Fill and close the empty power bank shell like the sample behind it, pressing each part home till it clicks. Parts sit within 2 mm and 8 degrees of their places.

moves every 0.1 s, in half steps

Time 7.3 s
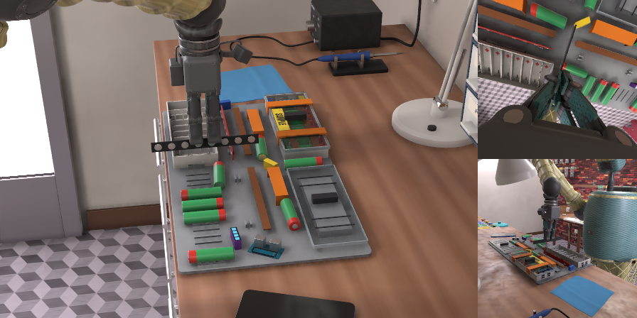C531 R484659538501600500521500402003e448555431

R471502543500418500500e533536511
R471502543500418500500e532538513
R470500545500420500500e533538517
R470500545500420500500e531536521
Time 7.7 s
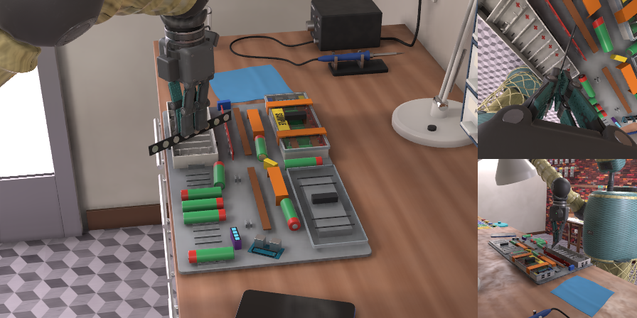C531 R477659547501600500573499432003e455562434

R473500543500420502500e530536522
R473500541500420502500e528536524
R473502541500420500500e525536526
R474504539500426500500e523536525
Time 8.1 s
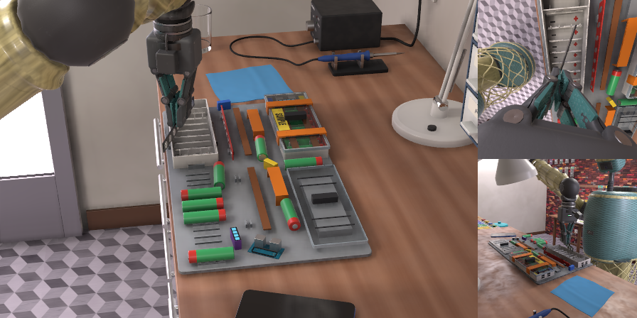C531 R471659556500600500599500485003e461570439

R476506536500436500500e521532525
R483512525500454500500e517524518
R489516514500474500500e512518513
R495512505500488500500
